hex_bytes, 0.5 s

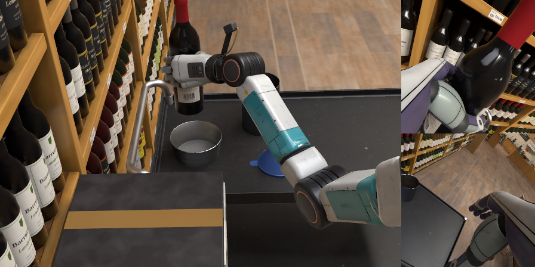R 397 472 1008, 0 100 0, 3 0 100, 93, tips 15 -10 122, 21 103 119, 4 105 123, -13 105 119, -28 101 98. L -75 668 1154, -14 41 90, 99 -1 16, 62, tips 15 -9 123, 20 -90 122, 3 -82 123, -13 -86 120, -28 -93 103. Camera 876, -3 61 79, 100 5 0

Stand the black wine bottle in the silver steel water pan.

80080080080080080000080080080080080080080080080080080080080080080049786DA197CB8058217F6800800800800800800800800800800800800800800800
